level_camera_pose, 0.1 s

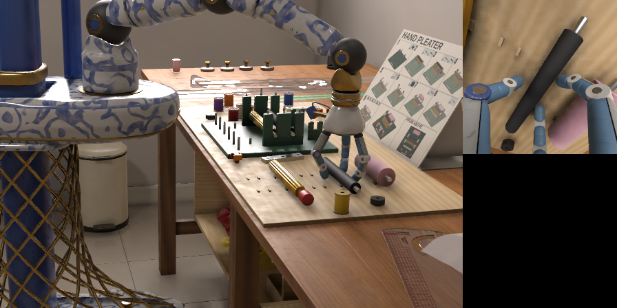R 246 513 1578, 0 100 0, 97 0 25, 56, tips 0 -36 146, 31 18 147, -31 18 147. Base. Camera 1338, 1 29 96, 100 -2 0
R561628644500600500597500525056t500500500i500500500m500500500 B500500500

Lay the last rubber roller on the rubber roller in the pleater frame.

R562628644500600500597500525044t500510500i492495500m508495500
